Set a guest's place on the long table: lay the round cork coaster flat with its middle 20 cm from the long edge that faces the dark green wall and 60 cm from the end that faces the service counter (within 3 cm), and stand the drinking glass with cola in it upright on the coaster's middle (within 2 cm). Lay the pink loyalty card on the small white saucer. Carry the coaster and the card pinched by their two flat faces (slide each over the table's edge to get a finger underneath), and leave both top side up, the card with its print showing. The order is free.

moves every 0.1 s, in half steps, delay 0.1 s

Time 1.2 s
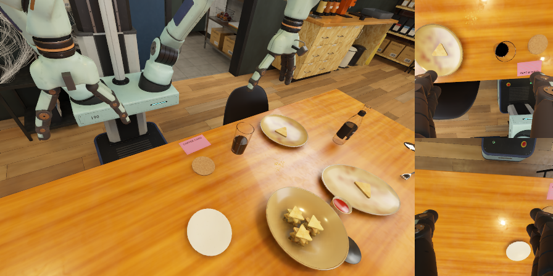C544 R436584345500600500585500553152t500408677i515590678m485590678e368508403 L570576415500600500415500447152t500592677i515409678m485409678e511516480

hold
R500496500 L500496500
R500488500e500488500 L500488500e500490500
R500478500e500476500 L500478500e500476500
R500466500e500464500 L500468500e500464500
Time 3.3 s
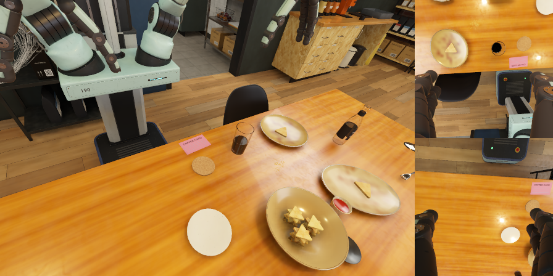C544 R436545345500600500585500553152t500408677i515590678m485590678e369470403 L570536415500600500415500447152t500592677i515409678m485409678e511478480

R500458500e500458500 L500458500e499458502
R500456500e500458500 L500456500e500458500
R500460500e500458500 L500460500e500458500
R500468500e498458499 L500468500e499456502
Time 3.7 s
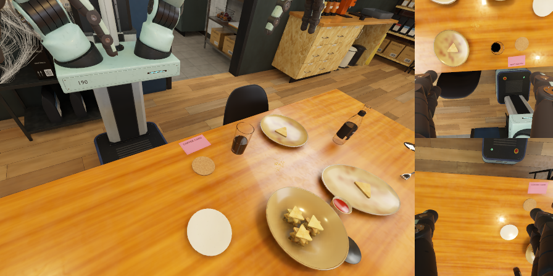C544 R436536345500600500585500553152t500408677i515590678m485590678e369461403 L570528415500600500415500447152t500592677i515409678m485409678e511469480

R500480500e498468499 L500480500e501466503
L500490500
hold
hold
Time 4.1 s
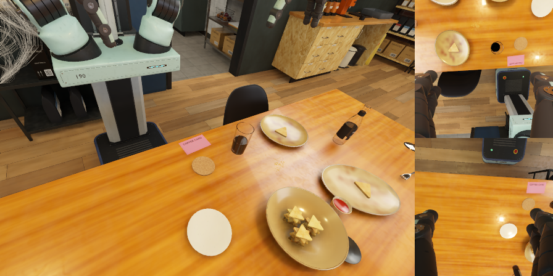C544 R436533345500600500585500553152t500408677i515590678m485590678e369457403 L570525415500600500415500447152t500592677i515409678m485409678e511465480

hold
hold
hold
R504508506
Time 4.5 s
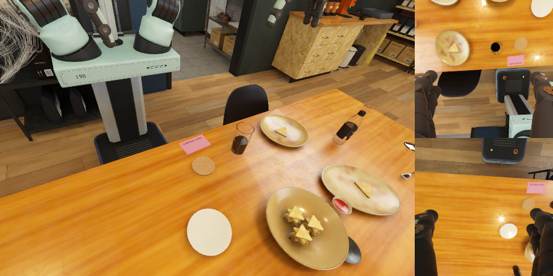C544 R436533345500600500585500553152t500408677i515590678m485590678e369457403 L570525415500600500415500447152t500592677i515409678m485409678e511465480

R509520510500502500500
R518540520500504500500
R527556525499504502500
R534574534499506502500
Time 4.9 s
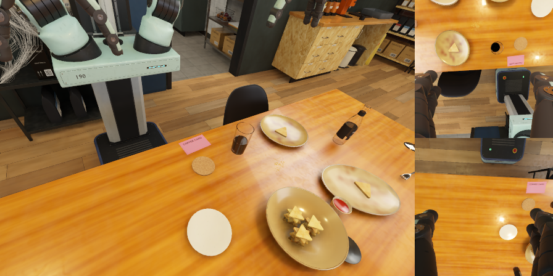C544 R439541349499600500586501551152t500408677i515590678m485590678e370458403 L570525415500600500415500447152t500592677i515409678m485409678e511465480

R539584538500508500500
R541588540500508500500
R542590541500506500500
R542590541497506501500
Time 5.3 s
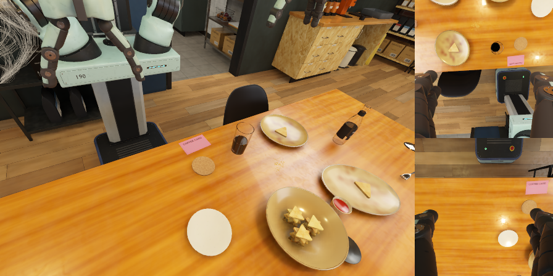C544 R448560357498600500589502546152t500408677i515590678m485590678e378460400 L570525415500600500415500447152t500592677i515409678m485409678e511465480

R542588541498508499500
R542588541500508500500
R542590541500508500500
R542590541500506500500
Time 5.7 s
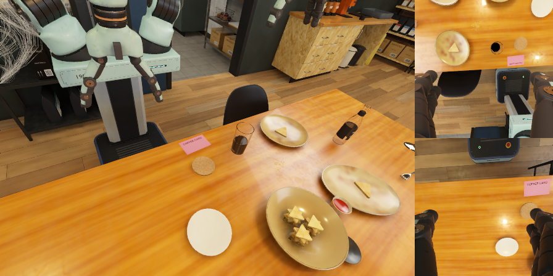C544 R457579366497600499591503541152t500408677i515590678m485590678e389464397 L570525415500600500415500447152t500592677i515409678m485409678e511465480

R542588541498506499500
R541588540498508499500
R541590539500508500500
R543590539500508500500
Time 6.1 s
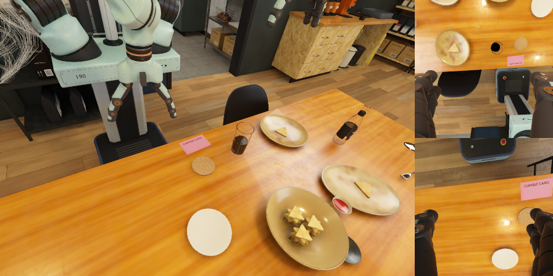C544 R466598374496600499593504536152t500408677i515590678m485590678e404472395 L570525415500600500415500447152t500592677i515409678m485409678e511465480

R543590539498506499500
R542588541498506499500
R542588543500508500500
R541588540500508500500
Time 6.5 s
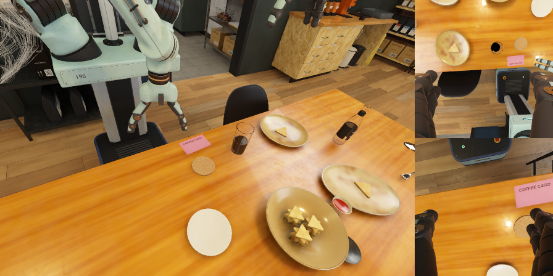C544 R475617383495600499595505530152t500408677i515590678m485590678e420483395 L570525415500600500415500447152t500592677i515409678m485409678e511465480

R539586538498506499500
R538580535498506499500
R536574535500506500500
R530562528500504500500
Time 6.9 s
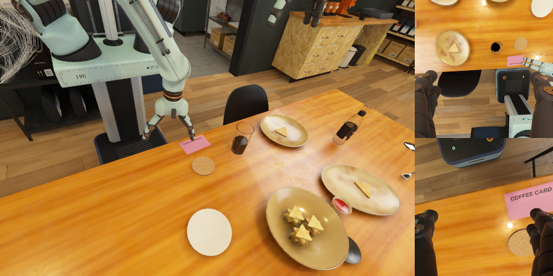C544 R484635391494600499596506526152t500408677i515590678m485590678e434495399 L570525415500600500415500447152t500592677i515409678m485409678e511465480

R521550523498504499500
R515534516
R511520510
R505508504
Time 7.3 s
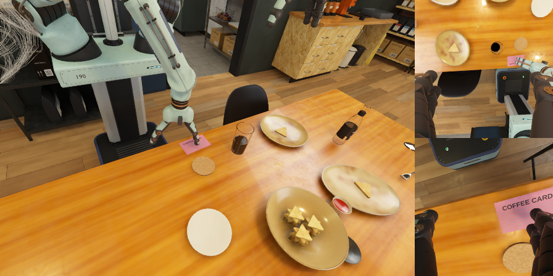C544 R488643394494600498597506524152t500408677i515590678m485590678e440501401 L570525415500600500415500447152t500592677i515409678m485409678e511465480

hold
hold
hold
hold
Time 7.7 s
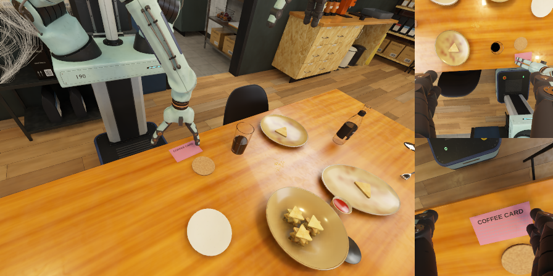C544 R488643394494600498597506524152t500408677i515590678m485590678e440502401 L570525415500600500415500447152t500592677i515409678m485409678e511465480

hold
hold
R496490494
R490480488
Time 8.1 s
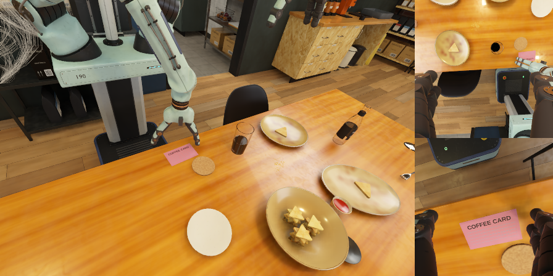C544 R487643394494600498597506524152t500408677i515590678m485590678e440501401 L570525415500600500415500447152t500592677i515409678m485409678e511465480

R477474475502502501500
R466474464
R455486454
R452500451
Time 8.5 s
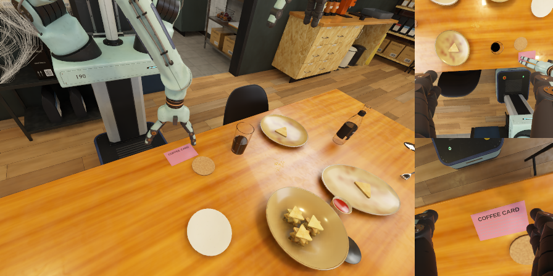C544 R481638387494600499597506523152t500408677i515590678m485590678e433497396 L570525415500600500415500447152t500592677i515409678m485409678e511465480

R459518455
R470528466
R480528480
R489520490
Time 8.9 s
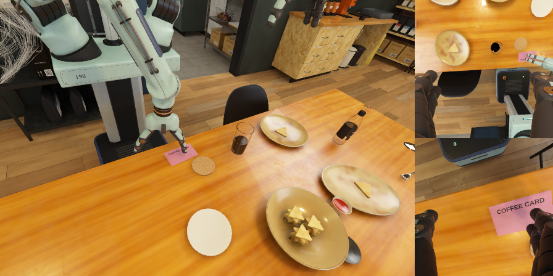C544 R474643380494600499597506523152t500408677i515590678m485590678e431499391 L570525415500600500415500447152t500592677i515409678m485409678e511465480

R497512497
hold
R500500500
hold
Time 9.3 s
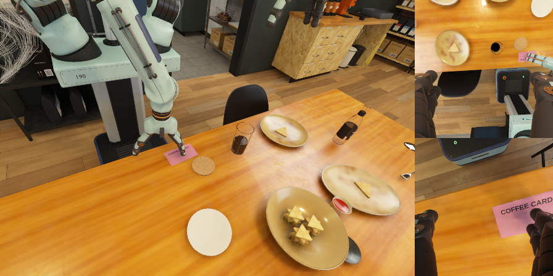C544 R473644379494600499597506523152t500408677i515590678m485590678e431500390 L570525415500600500415500447152t500592677i515409678m485409678e511465480

hold
R499510497
R499518497
R499520497
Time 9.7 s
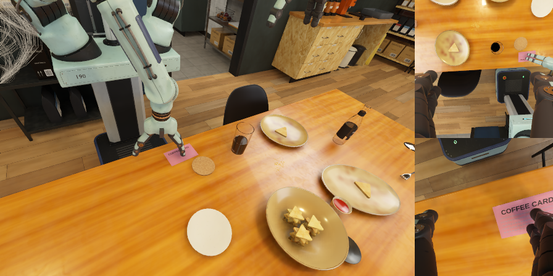C544 R473646379494600499597506523152t500408677i515590678m485590678e432501390 L570525415500600500415500447152t500592677i515409678m485409678e511465480

R502514501
R504508512498504499500
R511504528498508499500
R521502552500514500500
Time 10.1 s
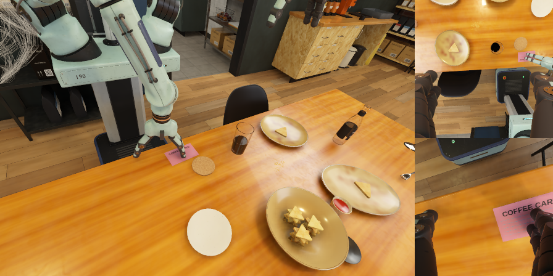C544 R474648381495600498598505520152t500408677i515591678m485591678e434502392 L570525415500600500415500447152t500592677i515409678m485409678e511465480

R530502570501520503500
R536502583501524503500
R538502588499524502500
R539502591499524502500
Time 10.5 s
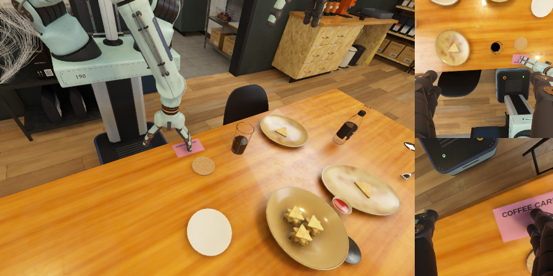C544 R482648397495600500600505504152t500408677i515590678m485591678e441502403 L570525415500600500415500447152t500592677i515409678m485409678e511465480

R540502589499524502500
R539502585501524503500
R535502579502522501500
R527502561502516501500
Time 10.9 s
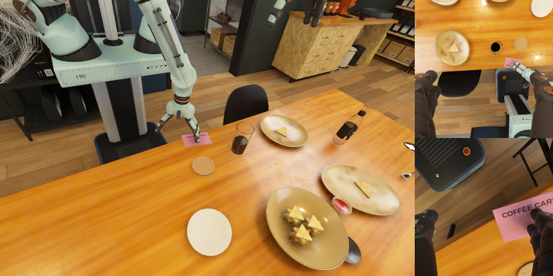C544 R490648414495600500599505486152t500408677i515590678m485591678e448502416 L570525415500600500415500447152t500592677i515409678m485409678e511465480

R519500541501510503500t500502500i500498500m500498500
R510496521t500502501i500498501m500497501
R503492510500500500500t500508503i500494503m500493503
R499490502499500496500t500517505i500486504m500486504
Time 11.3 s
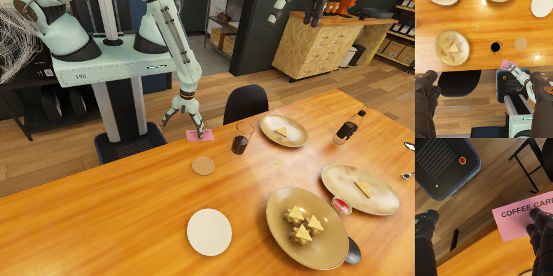C544 R492647420495600501598505482152t500411678i515588679m485588679e449502420 L570525415500600500415500447152t500592677i515409678m485409678e511465480

R502492501498500489500t500519505i500484504m500485504
R504504499497500480500t500522504i500483504m500483504
R504514499496500471500t500488495i500509496m500508496
R505520498495500468500t500486494i500510495m500509495
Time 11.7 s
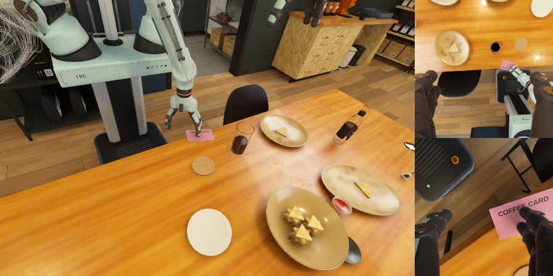C544 R493648420508600498598492482121t500430682i515573683m485573683e448499422 L570525415500600500415500447152t500592677i515409678m485409678e511465480

R504520499493500466500t500490494i500506495m500506495
R504518499493500466500t500504498i500496498m500496498
R504516499493500466500t500508499i500492499m500492499
R504516499493500466500t500510500i500491500m500490500
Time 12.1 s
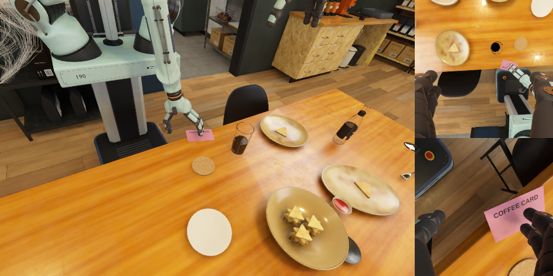C544 R495652419532595494593467482129t500424677i515576678m485575678e452500433 L570525415500600500415500447152t500592677i515409678m485409678e511465480

R506514500493500466500t500509500i500490500m500490500
R506512500493500466500i500489500m500489500
R506510500493498466500t500505500i500489500m500489500
R505508498493500466500t500505500i500489500m500489500
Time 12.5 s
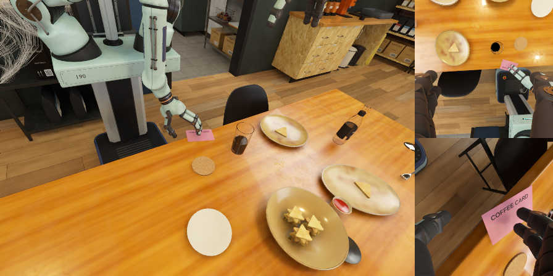C544 R497654419554584490582445484107t500433677i515563678m485562678e456508441 L570525415500600500415500447152t500592677i515409678m485409678e511465480

R505506498493500466500t500507500i500489500m500489500
R506506500493500466500t500508500i500489500m500489500
R506504500493500466500t500508500i500488500m500488500
R506502500493500466500t500508500i500488500m500488500
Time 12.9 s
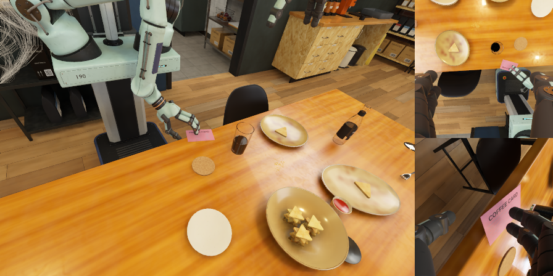C544 R499655419572568486567426487085t500442677i515549678m485548678e460520439 L570525415500600500415500447152t500592677i515409678m485409678e511465480

R504500501493498466500t500509500i500488500m500488500
R502500501493498466500t500509500i500489500m500489500
R504498501495500468500t500509500i500489500m500489500
R504496501496500475500t500510500i500489500m500489500
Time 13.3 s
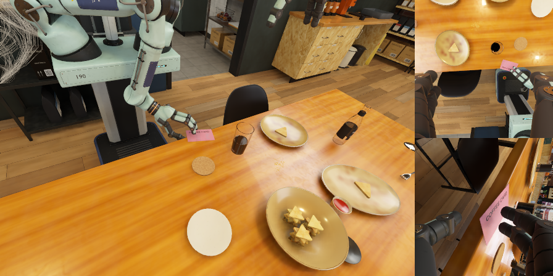C544 R500654419586549484548413491060t500452677i515535678m485534678e462534430 L570525415500600500415500447152t500592677i515409678m485409678e511465480

R502492501497500484500t500511500i500488500m500488500
R500492500t500511500i500488500m500488500
Rt500511500i500495500m500495500
Rt500511500i500495500m500495500
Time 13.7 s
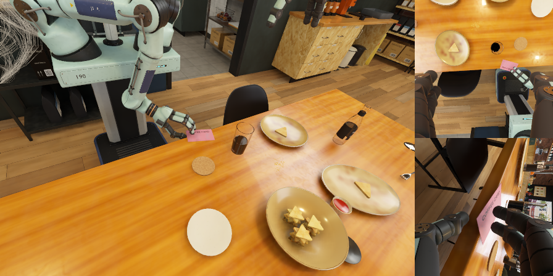C544 R500653419589543483542410492034t500466677i515522678m485522678e462537427 L570525415500600500415500447152t500592677i515409678m485409678e511465480

R500498500t500511500i500496500
Rm500497500
Rt500507497i500493498m500494498
Rt500502500i500499500m500499500
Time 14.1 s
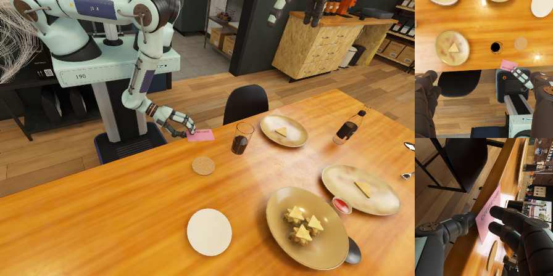C544 R500652419589543483542410492018t500477676i515518678m485518678e462537427 L570525415500600500415500447152t500592677i515409678m485409678e511465480

Rt500504500i500497500m500497500
Ri500497501m500497501
Rt500505500i500495500
Rt500505500i500495500m500496500
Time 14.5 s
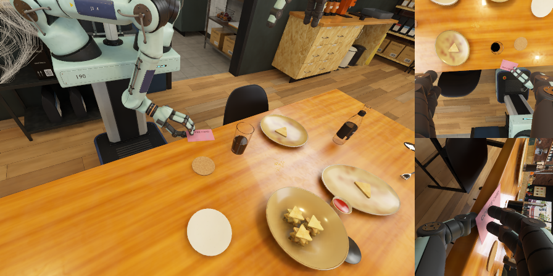C544 R500652419589543483542410492010t500481676i515514678m485514678e462537427 L570525415500600500415500447152t500592677i515409678m485409678e511465480

Rt500504500i500495500m500495500
Rt500505500i500495500m500495500
R500500500t500502500i500495500m500495500
Rt500503498i500497498m500498498
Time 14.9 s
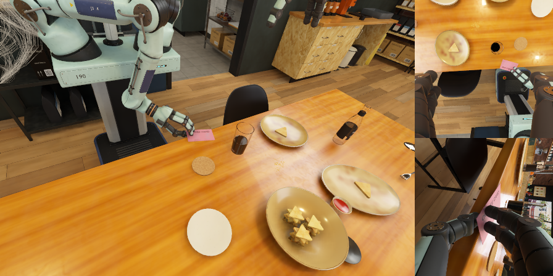C544 R500652419589543483542409492003t500485677i515510679m485510679e462537427 L570525415500600500415500447152t500592677i515409678m485409678e511465480

Rt500507497i500494497m500495498
Rt500510495i500493496m500494497
R500494500t500509496
R500482500i500492497
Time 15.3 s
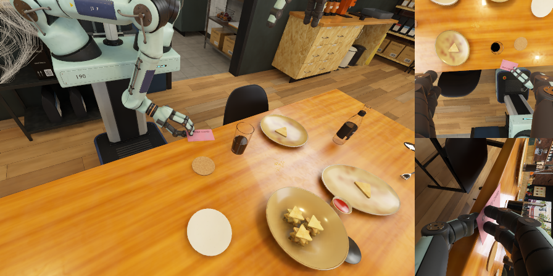C544 R500652419589542483542409492001t500486676i515509678m485509678e462537427 L570525415500600500415500447152t500592677i515409678m485409678e511465480

R500464500t500509497
R500448500e493448508
R500436500t500508497m500494497e490436511
R500432500e486432510
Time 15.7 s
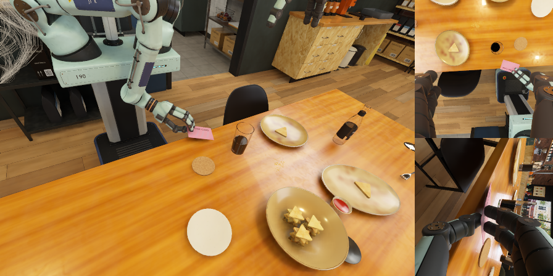C544 R500642419589543483542409492000t500488675i515509678m485509678e460526428 L570525415500600500415500447152t500592677i515409678m485409678e511465480

R500440500e486440510
R500456500e488454509
R500474500e492476504
R500488500501500498500e497492501
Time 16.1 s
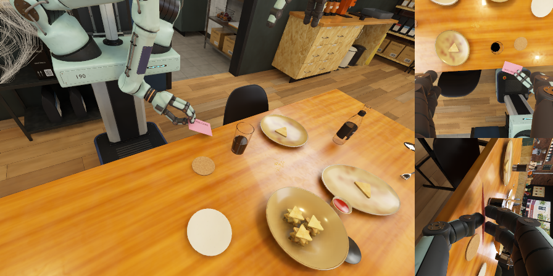C544 R500632419589543483542410492000t500489675i515509678m485510677e458516430 L570525415500600500415500447152t500592677i515409678m485409678e511465480

hold
hold
R501500485500502500500
R505500468500506500500
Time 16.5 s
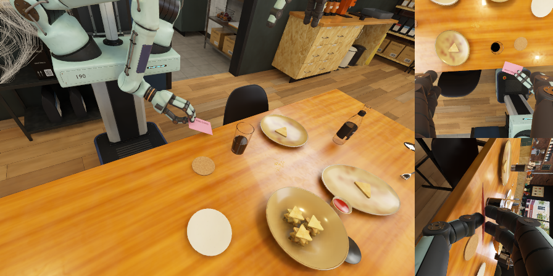C544 R500632418589542483541409492000t500489675i515509678m485510677e458516429 L570525415500600500415500447152t500592677i515409678m485409678e511465480

R511500442500512500500
R514500422499518502500
R515498407501520503500e490488479
R515498401501522503500t500505498i500492496m500493497e492490482
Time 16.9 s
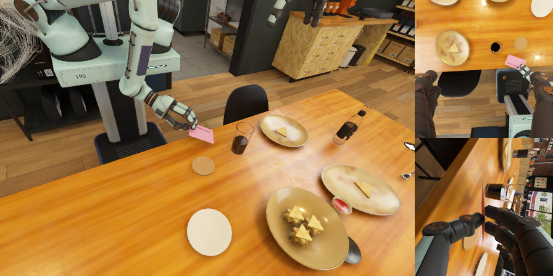C544 R503632402586543473541410487000t500489675i515509678m485510677e456514425 L570525415500600500415500447152t500592677i515409678m485409678e511465480

R517498400502524501500e492494480
R518500398499524502500e492496480
R516498397499522502500e492496480
R517498400501522503500e492498480
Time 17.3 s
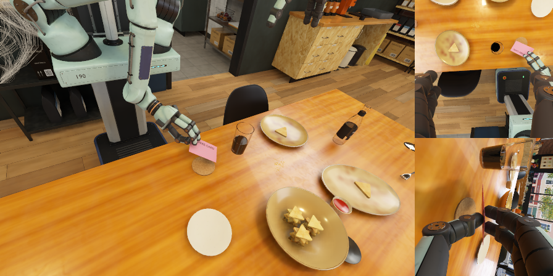C544 R506632380580544460539410480000t500488675i515508678m485509677e454514420 L570525415500600500415500447152t500592677i515409678m485409678e511465480

R516498397501524503500e494500481
R516498397499524502500e495504483
R516498397499524502500e497508484
R517498400502524501500e497510484
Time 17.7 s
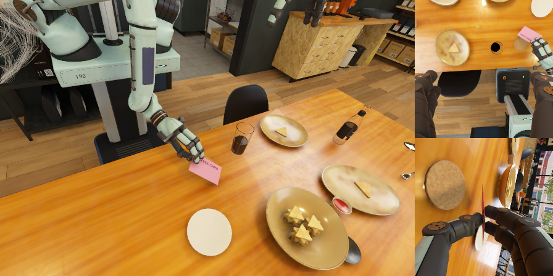C544 R509632358572545447536411473000t500488675i515508678m485509677e453514416 L570525415500600500415500447152t500592677i515409678m485409678e511465480

R518498398502522501500e499514485
R517498400501522503500e501518485
R517498400499524502500
R517500402499524502500
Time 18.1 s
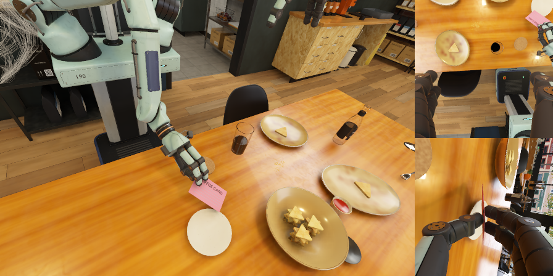C544 R513631336562546436532411467000t500488675i515508678m485509677e453518412 L570525415500600500415500447152t500592677i515409678m485409678e511464480

R515502406501520503500
R515506418501518503500
R511512442500514500500
R506518466500508500500
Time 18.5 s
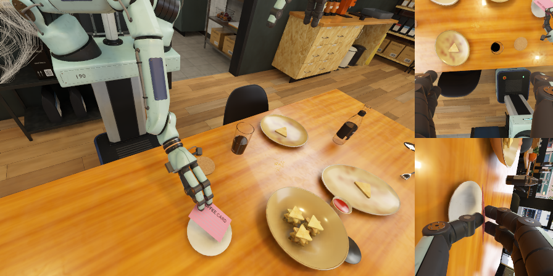C544 R516633319553547429528412462000t500488675i515508678m485509677e454525409 L570525415500600500415500447152t500592677i515409678m485409678e511465481

R502516484
R499514496499502502500t500504499i500494498m500494498
R499512502506502507500t500501499i500498499m500498499
R501510503515500512500t500499500i500501500m500501500
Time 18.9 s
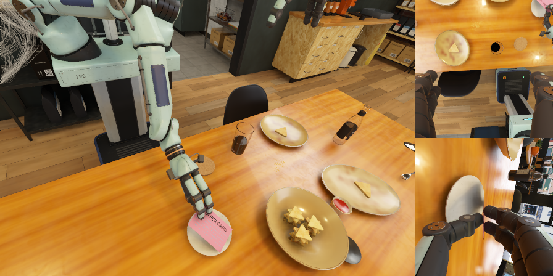C544 R516636317550549429529413460000t500488675i515509678m485510678e454528408 L570525415500600500415500447152t500592677i515409678m485409678e511465480

R500510500524500515500
R498512499529500519500i500501500m500501500 L498500499
R500514500532500522500t500499500m500501500
R502514501532500524500t500498500i500503500m500503500
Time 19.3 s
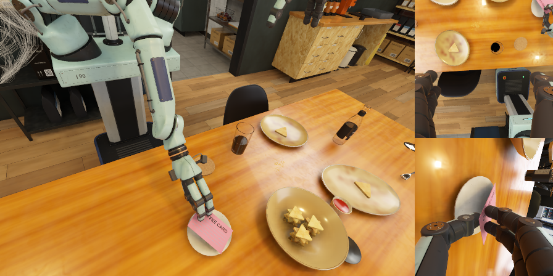C544 R516639317543568440539426445003t500486676i515511678m485512678e451524404 L570525415500600500415500447152t500592677i515409678m485409678e511465481

R497512503530500522500t500493500i500509500m500508500
R492510510529500519500t500488500i500514499m500513500
R487506517527500518500m500510500
R484502520525500518500t500498500i500502500m500502500
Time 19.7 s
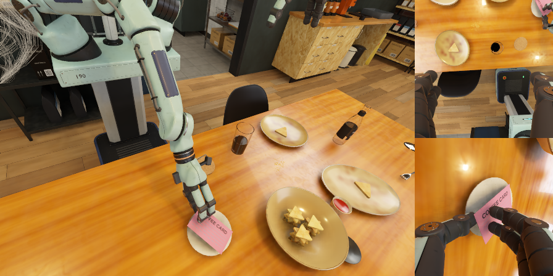C544 R514642319531584456549446432025t500475676i515522677m485523678e449524400 L570525415500600500415500447152t500592677i515409678m485409678e511464481

R486496520524500517500t500499500i500501500m500501500
R486490520524500517500t500497500i500504500m500504500
R488468515525500518500t500492500i500508500m500508500
R493444508524500517500t500490500i500510500m500510500
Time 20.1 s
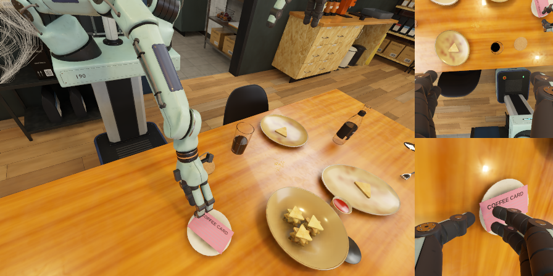C544 R511639324520594471554465424033t500471676i515526678m485526678e447524397 L570525415500600500415500447152t500592677i515409678m485409678e511465481

R496436505520500514500t500489500i500511500m500511500
R496448505517500513500t500489500i500511500m500511500
R497470501510500508500t500489500i500512500m500511500
R500490500t500492500i500509500m500509500
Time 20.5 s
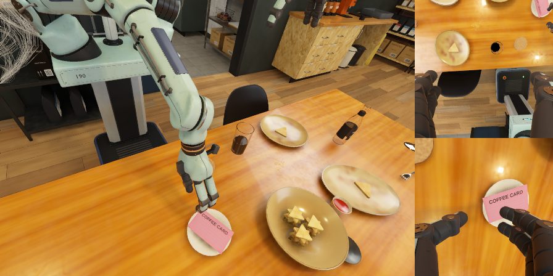C544 R510629325512598482557478421060t500457676i515540678m485540678e445523395 L570525415500600500415500447152t500592677i515409678m485409678e511465481

hold
hold
hold
R502504511502500501500t500497500i500504500m500504500
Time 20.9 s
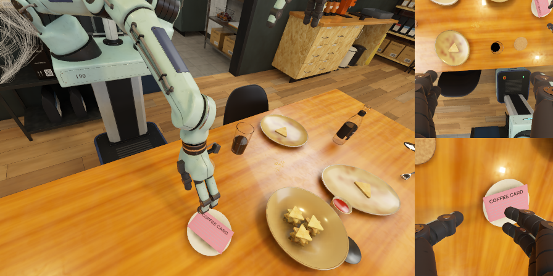C544 R510629325512598483557479421069t500453676i515545678m485545678e446524395 L570525415500600500415500447152t500592677i515409678m485409678e511465481

R503506527504498501500t500494500i500507500m500507500
R506510549507498505500t500491500i500510500m500510500
R509510569508498507500t500489500i500511500m500511500
R512514590512496509500t500489500i500511500m500511500
